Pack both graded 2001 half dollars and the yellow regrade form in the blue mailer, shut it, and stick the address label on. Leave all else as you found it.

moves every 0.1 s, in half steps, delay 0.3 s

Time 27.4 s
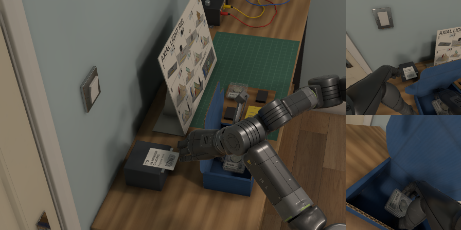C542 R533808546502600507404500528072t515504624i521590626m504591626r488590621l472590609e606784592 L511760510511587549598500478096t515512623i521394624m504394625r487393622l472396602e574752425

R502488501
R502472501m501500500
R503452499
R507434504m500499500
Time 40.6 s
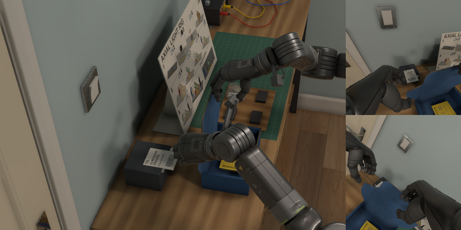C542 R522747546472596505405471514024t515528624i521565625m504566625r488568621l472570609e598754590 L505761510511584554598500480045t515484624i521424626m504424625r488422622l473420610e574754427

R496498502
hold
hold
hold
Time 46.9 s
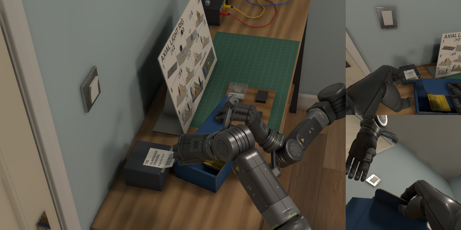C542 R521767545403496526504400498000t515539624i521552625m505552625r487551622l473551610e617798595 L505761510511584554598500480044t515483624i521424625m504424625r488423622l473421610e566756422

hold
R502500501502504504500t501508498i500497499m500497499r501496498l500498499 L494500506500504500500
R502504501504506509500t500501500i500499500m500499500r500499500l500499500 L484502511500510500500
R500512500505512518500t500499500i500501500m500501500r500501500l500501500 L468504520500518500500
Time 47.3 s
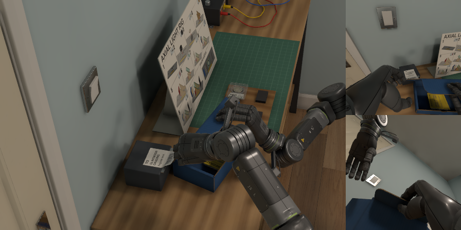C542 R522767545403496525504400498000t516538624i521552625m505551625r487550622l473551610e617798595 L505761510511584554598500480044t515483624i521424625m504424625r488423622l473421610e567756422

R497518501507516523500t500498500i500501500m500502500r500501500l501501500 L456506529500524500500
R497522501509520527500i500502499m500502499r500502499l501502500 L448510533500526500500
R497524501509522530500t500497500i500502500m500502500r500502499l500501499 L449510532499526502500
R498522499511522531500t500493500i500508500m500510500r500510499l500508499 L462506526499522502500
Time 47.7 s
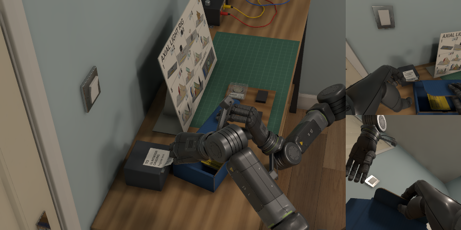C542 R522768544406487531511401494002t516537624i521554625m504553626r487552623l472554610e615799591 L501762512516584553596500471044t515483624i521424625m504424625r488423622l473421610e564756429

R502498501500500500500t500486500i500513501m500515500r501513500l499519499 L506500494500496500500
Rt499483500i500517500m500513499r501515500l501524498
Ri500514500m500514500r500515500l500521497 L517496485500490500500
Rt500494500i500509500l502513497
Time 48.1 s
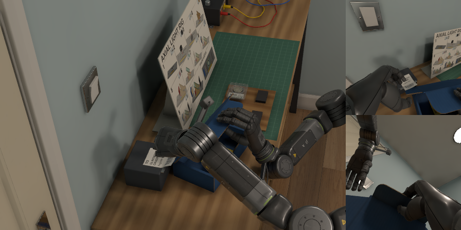C542 R522769545410477536520403490013t516532624i521559625m504559626r487559621l473560610e614799588 L492764518524584549590500456044t515483624i521424625m504424625r488423622l473421610e562754439

Ri500505500r500506500l500501500
Rl499495502
Rr500501500
R502498501498500499500 L504498500t500495500i500504500m500504500r500505500l500503500
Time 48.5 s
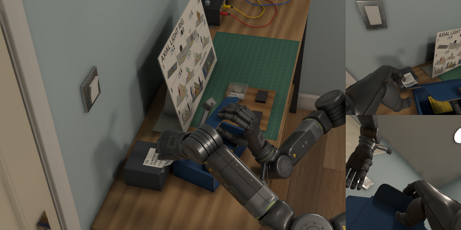C542 R522769544410477536521403489044t515517624i521577625m504575625r487576622l474585607e614799588 L495763516521584551592499462044t515483624i521424625m504424625r488423622l473421610e562755435

R502498501497504493500i500498500l500497501 L506500499500506504500i500505500
R502498501495506485500l500496500 L509504496501512510500t500498500i500501500m500501500l500505500
R501496498493510474500 L514506492502520515500t501488498i500506499m500503499
R500496500492514469500l500496500 L519508489502526520500t500499500i500501500m500501500l500502500
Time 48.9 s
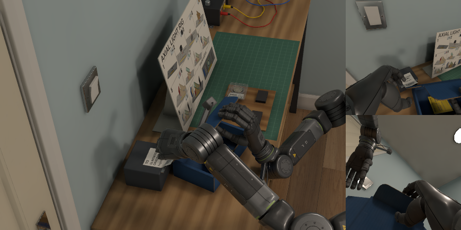C542 R522769544410478536520403490045t515517624i521578625m504576626r488577622l472581609e614800588 L495763516521584550592500461040t515481624i521426625m504426625r488426622l473422610e562755435

R501496498493514467500 L522508488502528523500t500491498i500506499m500503499
R501496498493514470500 L522510488502530523500t499504501i500499501m500500501
R501496498493510477500l501498500 L524512489501532524500
R500496500495506485500l501499500 L523512491501532524500
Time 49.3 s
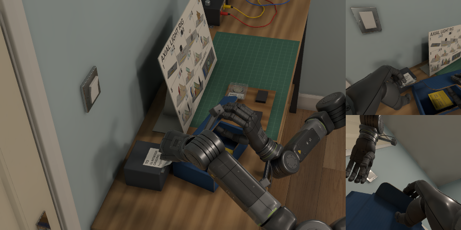C542 R521769545410496544501400494045t515517624i521577625m504576626r488577622l472578609e615802586 L498765514519586548585510448030t516474624i521430625m504429625r488428622l473426610e564759431

R501498503498504492500 L523512491501532524500i500499500
R503498502l501500500 L522514495502532523500
Rl501501500 L520518498502532523500
L518520502501532524500
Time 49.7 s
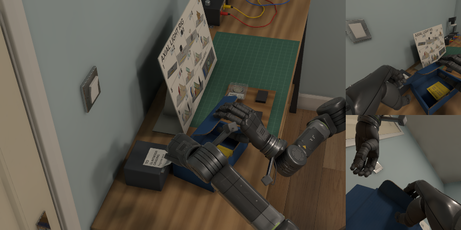C542 R521769544414511550485401498045t515517624i521577625m504576626r488577622l472577609e615803583 L501768511514588546569524432033t515477625i521429626m504429626r488428622l473426610e566764427

Ri501498500l500501500 L517520504503532525500
Rl499501500 L518522505501530524500
L519520503502530523500
L519520503501532524500
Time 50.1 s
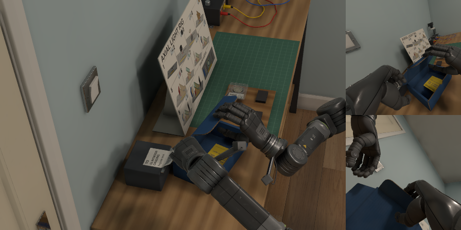C542 R521769544414512550485401498045t515517624i521577625m504576626r488577622l473578609e615803583 L505772510509589544547535419033t515477625i521429626m504429626r488428622l473426610e567769427

L517520504501532524500e502512508
Ri499497500 L516522505501532524500e501510510
L515520507502532523500e500510514
L512522508501532524500e497510519
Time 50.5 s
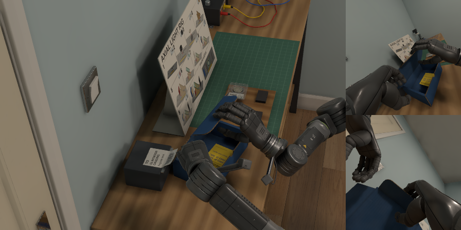C542 R521769544414512550485401498045t515517624i522577625m504576626r488577622l472579609e615803583 L508777511504590544521542412033t515477625i521429626m504429626r488428622l473426610e568773428

L509520513501532524500e494506525
L506522513501530524500e493504529
L504520517503532525500e493502533
L505520515503532525500
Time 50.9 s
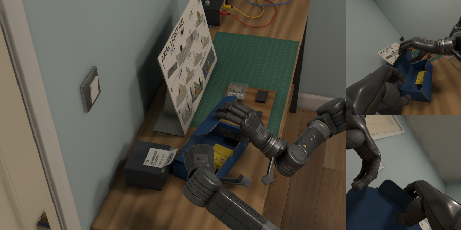C542 R521769544414512550485401498045t515517624i521577626m504576626r488577622l472579609e615803583 L510781512498589545494545411033t515477625i521429626m504429626r488428622l473426610e567774431

L505522515501532524500
L503520514501530524500
L503518514500528522500
L504516512502526520500
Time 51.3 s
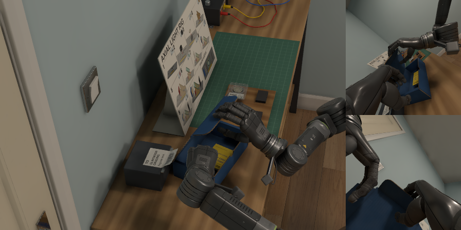C542 R521769544414512550485401498045t515517624i521576626m504576626r488577622l472579609e615803583 L510786515493588548467543416033t515477625i521429626m504429626r488428622l473426610e566775438

L504512509500520514500
L503508507501512510500
hold
L503498502
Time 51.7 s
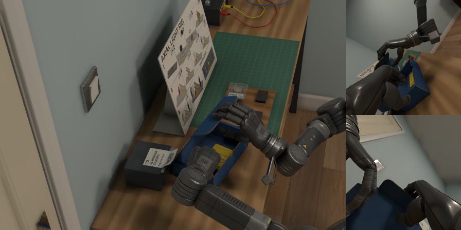C542 R521769544414512550485401498044t515517624i521576626m504576626r488577622l472579609e615803583 L510790517490586551445538425033t515477625i521429626m504429626r488428622l473426610e564774443

hold
hold
hold
hold
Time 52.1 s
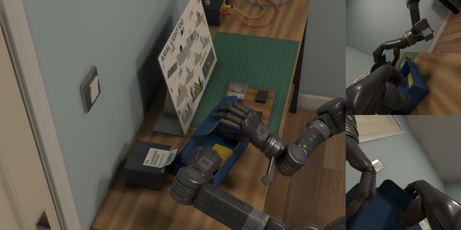C542 R521769544414512550485401498044t515517624i521576626m504576626r488577622l472579609e615803583 L510791518489585551442536427033t515477625i521429626m504429626r488428622l473426610e564774444

L502506504
L499514509
L498526515
L497532519
L498534518
L499528516
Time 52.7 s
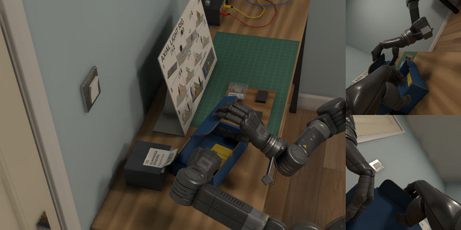C542 R521769544414512550485401498044t515517624i521576626m504576626r488577622l472579609e615803583 L510794519489585551442536427033t515477625i521429626m504429626r488428622l473426610e564774446

Ri501498499 L501518513
L502510508
L501504506
Ri500498500
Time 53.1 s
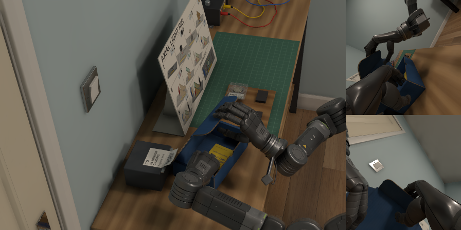C542 R521769544414512550485401498044t515517624i521576625m504576626r488577622l472579609e615803583 L509800523489585551442536427033t515477625i521429626m504429626r488428622l473426610e565776449

hold
hold
Ri499498500 Lt500494500i500506500m500506500r500505500l500504500
hold
Lt500494500i500506500m500506500r500505500l500504500
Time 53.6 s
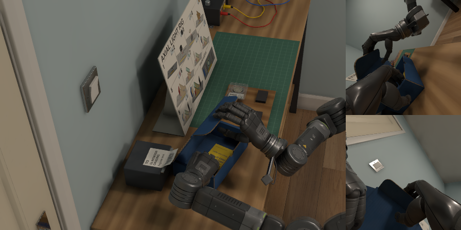C542 R521769544414512550485401498044t515517624i522576625m504576626r488577622l472579609e615803583 L509801523489585551442536427033t515477625i521429626m504429626r488428622l473426610e565776450

Lt500495500i500506500m500506500r500505500l500505500
Lt500495500i500506500m500506500r500505500l500505500
Lt500495500i500507500m500506500r500505500l500506500
Lt500499500i500507500m500506500r500505500l500506500
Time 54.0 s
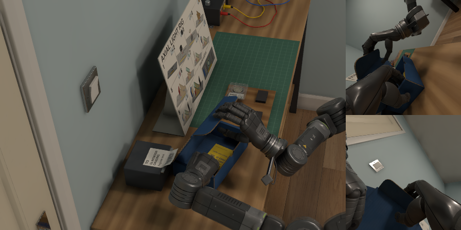C542 R521769544414512550485401498044t515517624i521576625m504576626r488577622l472579609e615803583 L509801523489585551442536427019t515470625i521436626m504436626r488434622l472431610e565776450

Li500507499m500506499r500505500l500506500
Ri500499500 Lt500501499i500507499m500506499r500505500l500506500
Lt500497499i500502499m500501499r500507500l500507500
Lt501490498i500503499m500501499r500509500l500508500
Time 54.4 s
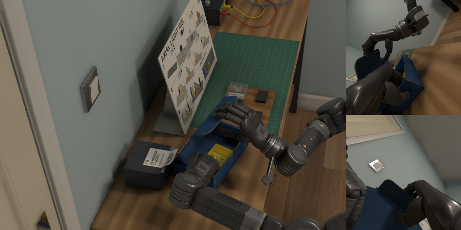C542 R521769544414512550485401498044t515517624i521576625m504576626r488577622l472579609e615803583 L509801523489585551442536427009t515468625i521444626m504443626r488441622l472439610e565776450

Lt501484496i499505498m500502499r500502499
Lt502482495i499507498m500503499r501505498
Lt502484495i499507497m500504498r501506497
Li500508497r501506498
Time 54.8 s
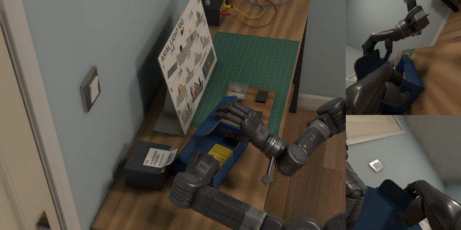C542 R521769544414512550485401498045t515517624i521576625m504576626r488577622l472579609e615803583 L509801523489585551442536427007t515468625i521446626m504445625r487444623l472448610e565776450

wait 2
R504498500500498500500 L507496500500498500500
R509498501 L511496498
R514498500500496500500 L517496496500496500500
R518498497500494500500 L519496496500494500500
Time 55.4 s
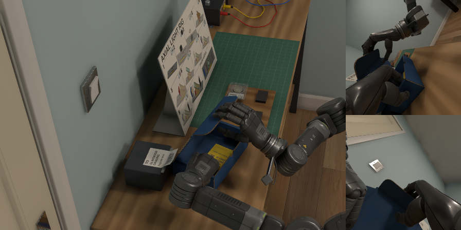C542 R521769544414512550485401498045t515517624i521576625m504576626r488577622l472579609e615803583 L509801523489586551442536427006t515467625i521446625m504445625r487444623l472449610e565776449

R520498498500492500500 L525498494500492500500
R520498498500492500500e508500517 L528498494501492498500e513520461
R520498498499494502500i501498501e506498516 L526498493501492498500
R518498497499494502500 L523498493501494498500
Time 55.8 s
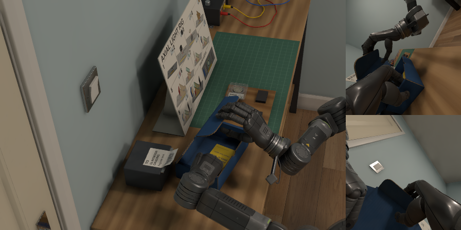C542 R524769544412512546485401497045t515517624i521576625m504576626r488577622l472579609e617804585 L512801522487586550444535425006t515467624i521446626m504445625r487444623l472449610e567780444

R515498498 L519498496502494501500t501485495m500503499r501506497
R510498499500496500500 L514498500
Ri500498499
hold
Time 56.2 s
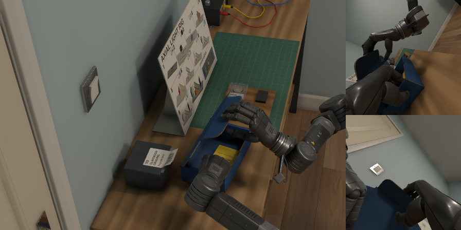C542 R527769543410512543485401497044t515517624i522576626m504576626r488577622l472579609e618804588 L517801521485586549448535422006t515467624i521446626m504445625r488445623l472449610e569783437

Ri499499499
R504498500
hold
hold
hold
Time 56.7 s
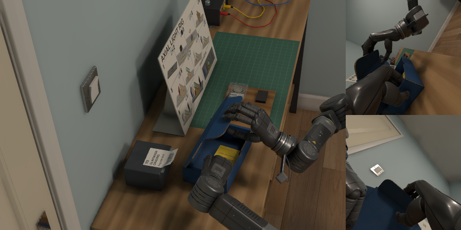C542 R528769543410512542485401497044t515517624i521576625m504576626r488577622l472579609e618804589 L517801520484585549449536422006t515467624i521446626m504445625r488445622l472449610e570784436

R503498502
L503498502
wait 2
R503498502
hold
R502494504499498497500 L504498500
R501490503497496493500 L510498499500498500500
R501480506492494486500 L518498497500494500500
